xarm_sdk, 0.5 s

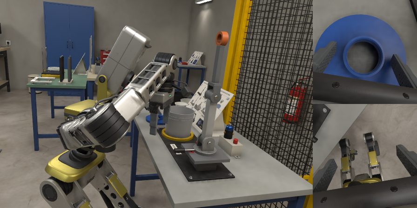R 320 -119 258, 0 0 -100, 0 -100 0, 110. L 66 598 33, 61 12 -78, 19 -98 0, 100. Base. Camera 552 -816 538, -33 91 -27, 93 36 8
right.set_servo_cartesian([319.8, -118.8, 257.6, -179.9, 0.0, 0.0])
right.set_gripper_position(850)
left.set_servo_cartesian([65.7, 598.3, 32.9, 180.0, -38.7, 11.2])
left.set_gripper_position(770)
base.move(0.0, 0.0, 0.0)

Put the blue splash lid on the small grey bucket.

left.set_servo_cartesian([65.6, 598.3, 33.0, 180.0, -38.6, 11.2])
left.set_gripper_position(470)
base.move(-0.2, 0.0, 0.0)
